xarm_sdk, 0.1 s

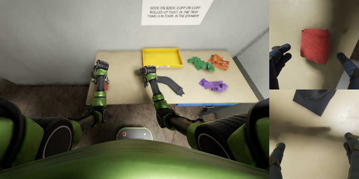R 604 -72 877, 0 0 -100, -86 -51 0, 126, tips 0 -75 145, 12 74 147, -12 74 147. L 559 305 900, 0 0 -100, -8 100 0, 102, tips 0 60 146, 12 -59 146, -12 -59 147. Base. Head 0 63. Camera 98 1 1674, 45 0 -89, 0 -100 0
right.set_servo_cartesian([604.0, -72.3, 877.3, -179.9, 0.0, -59.1])
right.set_gripper_position(850)
right.move_thumb(0.0, -74.9, 145.3)
right.move_index(11.5, 74.3, 146.6)
right.move_middle(-11.5, 74.1, 146.5)
left.set_servo_cartesian([559.4, 304.6, 900.4, -180.0, 0.0, -175.3])
left.set_gripper_position(690)
left.move_thumb(0.0, 60.5, 145.7)
left.move_index(11.5, -59.3, 146.4)
left.move_middle(-11.5, -58.7, 146.8)
base.move(0.0, 0.0, 0.0)
head.move(0.0, 63.0)

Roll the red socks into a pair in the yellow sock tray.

right.set_servo_cartesian([603.9, -72.3, 877.3, -179.9, 0.1, -59.1])
right.move_thumb(0.0, -75.1, 145.7)
right.move_index(11.5, 74.2, 146.6)
right.move_middle(-11.5, 74.2, 146.4)
left.set_servo_cartesian([559.7, 304.6, 897.8, -180.0, 0.0, -175.3])
left.set_gripper_position(694)
left.move_thumb(0.0, 60.8, 145.6)
left.move_index(11.5, -59.7, 146.4)
left.move_middle(-11.5, -59.1, 146.7)
base.move(-0.2, 0.1, 0.0)
head.move(0.1, 63.0)
